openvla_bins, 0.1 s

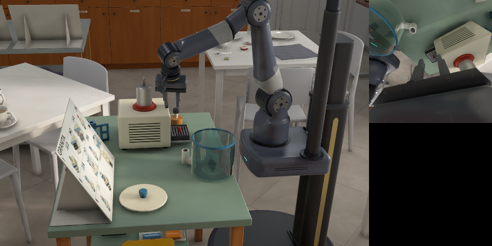R -47 -75 1817, 2 71 71, -100 -6 8, 33. Base. Camera 951, 1 -90 -43

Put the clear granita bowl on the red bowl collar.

140 140 120 115 125 128 77 128 128 128
